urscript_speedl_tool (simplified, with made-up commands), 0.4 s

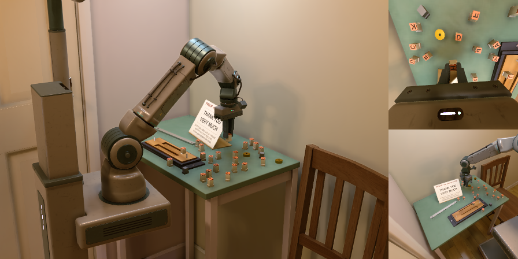R 132 765 2050, 1 100 0, -77 0 -64, 15. Base. Camera 843, 0 34 94, 100 0 0

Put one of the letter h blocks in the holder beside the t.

speedl(in_tool([-0.093, 0.184, -0.009, -0.01, -0.01, 0.05]), a=5)
rq_move(227)
set_base([0.000, 0.000, 0.000])
